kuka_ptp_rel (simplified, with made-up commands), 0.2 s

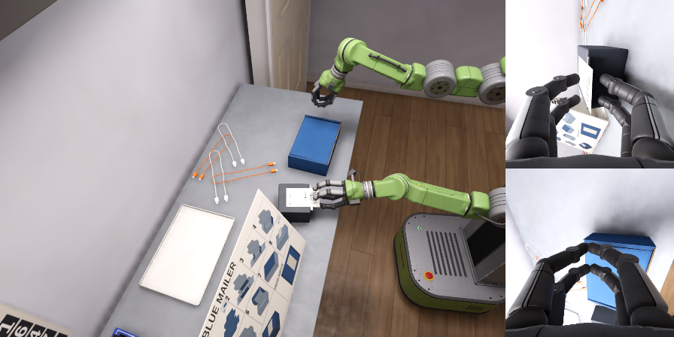R joints 5 28 52 33 33 -111 -136, 718 -271 165, 37 -9 -93, -90 23 -38, 0, tips 18 -8 146, 18 4 146, -18 6 146, -18 -6 146. L joints -12 -9 38 65 -32 -29 48, 711 129 77, 96 6 -26, -26 -2 -97, 28, tips 19 22 147, 18 -22 147, -18 -22 147, -18 22 146. Torso joints 688. Base. Camera 772 744 1036, 15 -59 -79, -99 -13 -9

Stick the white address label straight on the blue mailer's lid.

R: PTP_REL {A1 0.00, A2 0.06, A3 -0.06, A4 -0.04, A5 -0.02, A6 0.04, A7 -0.02}
R: GRIP(0.5)
R: SET_index({index_x 0.0, index_y 1.6, index_z 0.8})
R: SET_ring({ring_x 0.0, ring_y -1.3, ring_z -0.3})
L: PTP_REL {A1 -0.08, A2 0.21, A3 -0.11, A4 -0.12, A5 -0.12, A6 -0.05, A7 0.16}
